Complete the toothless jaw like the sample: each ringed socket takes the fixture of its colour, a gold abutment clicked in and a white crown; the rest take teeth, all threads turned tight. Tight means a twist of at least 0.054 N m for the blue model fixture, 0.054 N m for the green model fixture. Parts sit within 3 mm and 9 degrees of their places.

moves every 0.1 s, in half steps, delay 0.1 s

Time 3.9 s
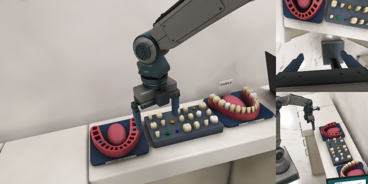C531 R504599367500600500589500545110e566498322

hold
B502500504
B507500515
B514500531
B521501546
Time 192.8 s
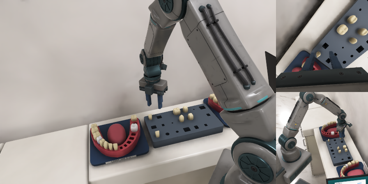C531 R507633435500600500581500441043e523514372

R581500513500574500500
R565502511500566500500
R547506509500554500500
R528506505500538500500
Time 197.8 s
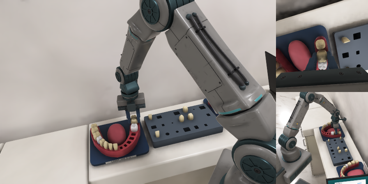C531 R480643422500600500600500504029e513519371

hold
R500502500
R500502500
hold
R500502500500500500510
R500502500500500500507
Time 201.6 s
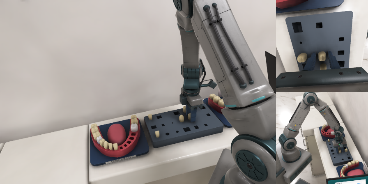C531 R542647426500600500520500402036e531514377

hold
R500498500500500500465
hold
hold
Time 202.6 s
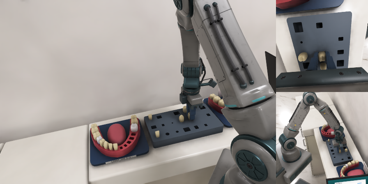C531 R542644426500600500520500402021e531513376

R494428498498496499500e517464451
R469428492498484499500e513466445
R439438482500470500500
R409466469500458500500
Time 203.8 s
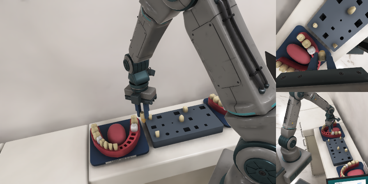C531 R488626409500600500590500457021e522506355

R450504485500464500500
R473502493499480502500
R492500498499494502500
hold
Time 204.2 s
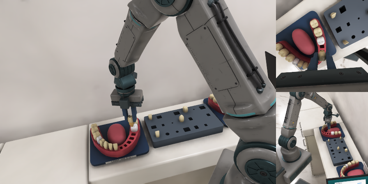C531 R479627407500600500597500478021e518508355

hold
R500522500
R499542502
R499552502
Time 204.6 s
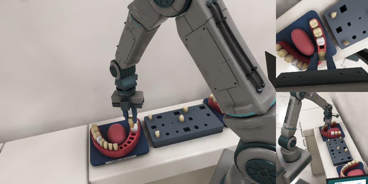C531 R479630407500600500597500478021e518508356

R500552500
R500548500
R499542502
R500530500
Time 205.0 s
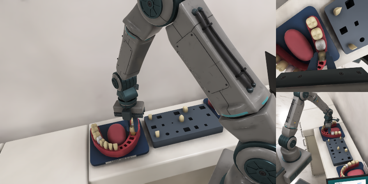C531 R479641407500600500597500478021e512513361

R500520500
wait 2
R500502500
hold
R500502500500500500510
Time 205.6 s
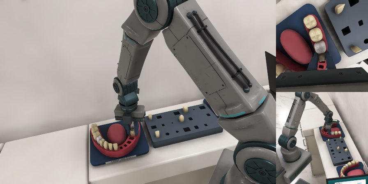C531 R479645407500600500597500477021e510515363

R500502500500500500507
R500498500
R500486500
R500474500
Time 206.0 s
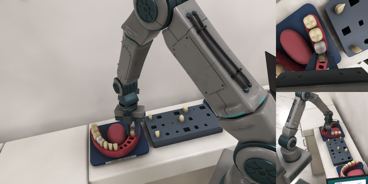C531 R479645407500600500597500477028e510515363

R500462500
R506454502500502500500
R529456516500516500500
R560466532500530500507
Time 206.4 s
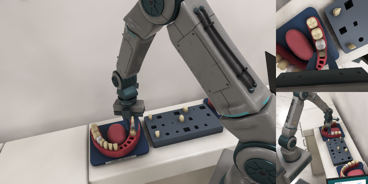C531 R479637407500600500597500477028e514512359

R588482550498542499500
R604494559498550499500
R612500563500556500500
R613500563500558500500
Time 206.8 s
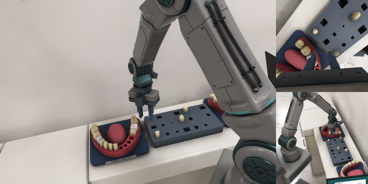C531 R497632417500600500586500449035e521509361

R613500563500560500500
R612502563501560498500
R604502559501556498500
R593502554500552500500
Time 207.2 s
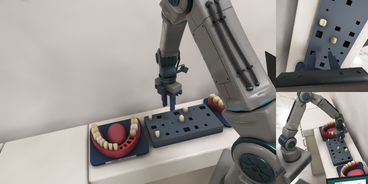C531 R522632430500600500555500417035e527510369

R574504540500546500500
R550508528500536500500
R523506514502520499500
hold
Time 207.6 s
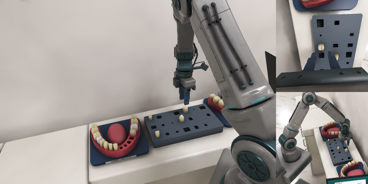C531 R538633439500600499524500403035e530514376

R501500498500500500500
hold
hold
R498524499
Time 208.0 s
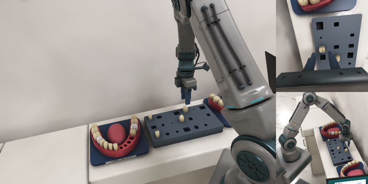C531 R539634440500600500521500402035e530514376

R500546500
R499550502500502500500
R499542502
R500530500
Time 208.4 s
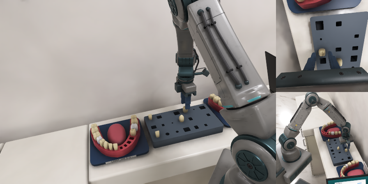C531 R539641440500600500520500402035e529517381

R500522500
R500514500
hold
R500502500
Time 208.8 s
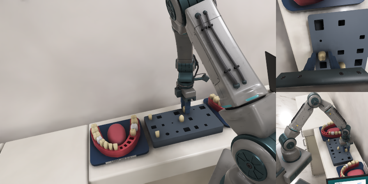C531 R539647440500600500520500402035e528520384

R500500500500500500465
hold
hold
hold
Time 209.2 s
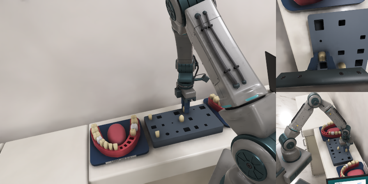C531 R539647440500600500520500402021e528520384

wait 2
R500480500
R500458500
R501438498
R495428497500498500500
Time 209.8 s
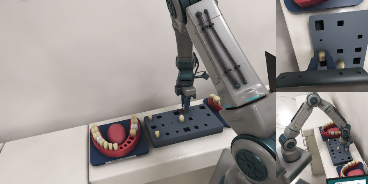C531 R539643440500600500520500402021e529518381

R476428483500488500500
R452440469500478500500
R428466452498470499500
R410488443498464499500
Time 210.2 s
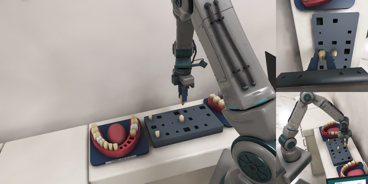C531 R534628437500600501528501404021e529510370

R401498438500460500500
R401500436500458500500
R403500437500456500500
R402500439500454500500
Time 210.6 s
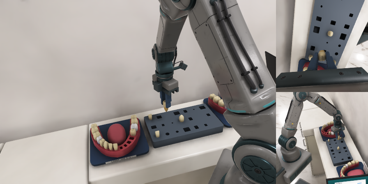C531 R513626424500600500555500417021e526506360

R402500439500454500500
R403500437500456500500
R412500443500460500500
R424502451500462500500
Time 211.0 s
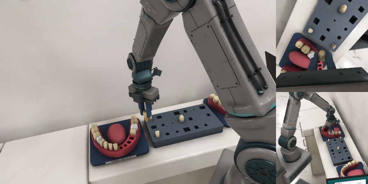C531 R491626410500600500580500440021e521506354

R444504462498468501500
R459502475498474501500
R478500488500486500500
hold
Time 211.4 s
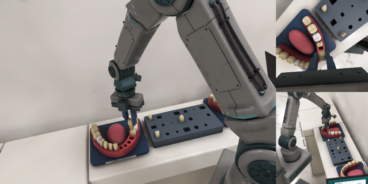C531 R478627402500600500592500462021e517507351

hold
R502500501499500502500
hold
R500500500500500500500
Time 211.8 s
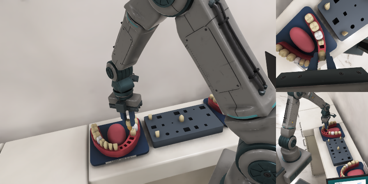C531 R477627401500600500593500464021e517507351

R500502500
R500508500
R500516500501500498500
R500528500
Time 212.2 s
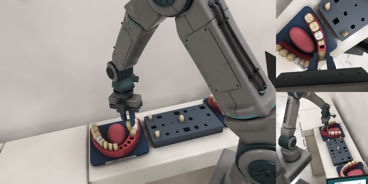C531 R477628401500600500593500464021e517507351

R498536499
R500530500500498500500
R500520500499498498500
R500510500
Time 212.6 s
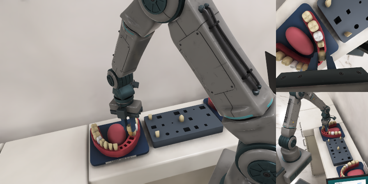C531 R477634401501600500593499464021e513510354

R500502500500500500500
hold
hold
R500502500
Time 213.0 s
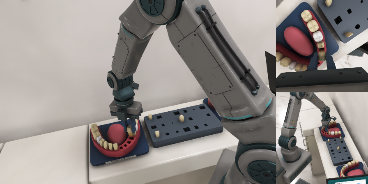C531 R477635401502600500593498464021e512510354

R500504500
R500508500
R500510500
R500510500
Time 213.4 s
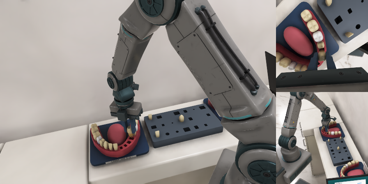C531 R477636401502600500593498464021e512511355

R500508500
R500508500
R500510500
R500510500
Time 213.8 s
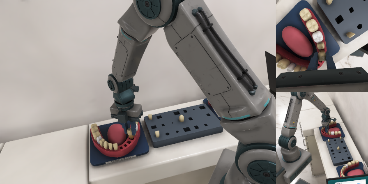C531 R477638401502600500593498465021e511512355

R500510500
R502510501
R502510501
R500508500
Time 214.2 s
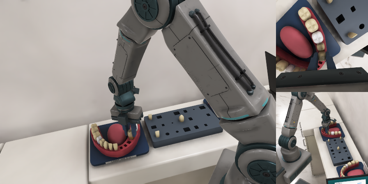C531 R477641401502600500593498465021e509513356

R500498500
hold
hold
hold
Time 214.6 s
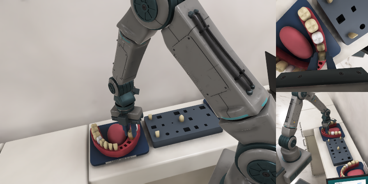C531 R477641401502600500593498464021e509513357

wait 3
R500502500
R500506500
R500508500
R500506500
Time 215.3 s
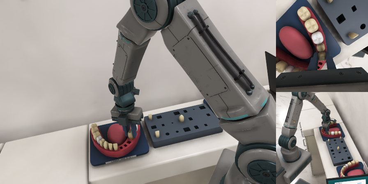C531 R477642401502600500593498464021e509513357

R500504500
hold
hold
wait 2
R500504500
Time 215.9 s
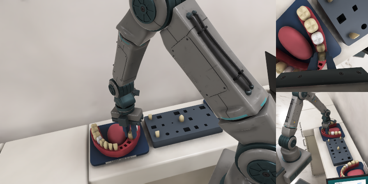C531 R477643401502600500593498464021e509514357

R500508500
R500508500
R500506500
R502506501
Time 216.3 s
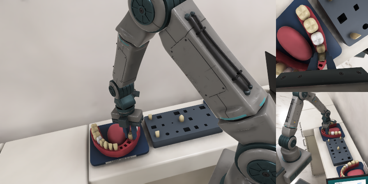C531 R477644401502600500593498464021e508515358

R500506500
R500500500
hold
hold
hold
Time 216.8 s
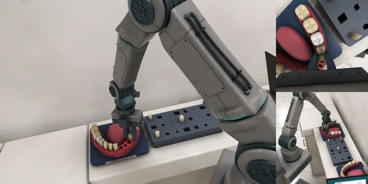C531 R477644401502600500593498464021e508515358

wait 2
R500500500500500500510
R500500500500500500507
hold
R500492500
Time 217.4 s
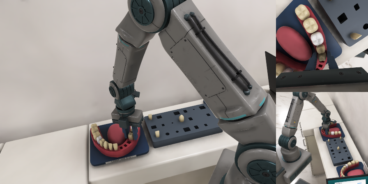C531 R477645401502600500593498464028e508515358

R500478500
R501464498
R502456499
R519456507500510500500
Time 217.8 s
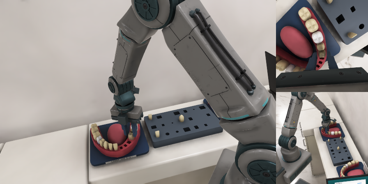C531 R477639401502600500594498465028e510513356

R542464520500524500505
R570478531500534500500
R593490539500542500500
R602498544500548500500
